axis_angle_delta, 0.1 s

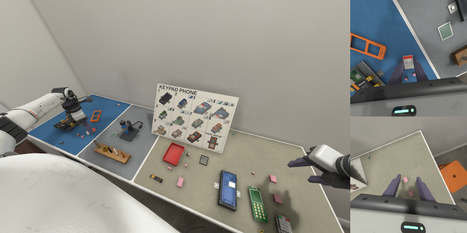R 515 -276 141, 41 -3 -91, -35 -93 -13, 54. L 304 732 16, 0 0 -100, -28 -96 0, 33. Base. Head 29 43. Camera 143 40 571, 64 35 -68, 48 -88 0

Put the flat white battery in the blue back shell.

right position: 0.0 0.0 0.0
left position: 0.0 0.0 0.5; gripper: 2.9
base: 0.0 0.0 0.0
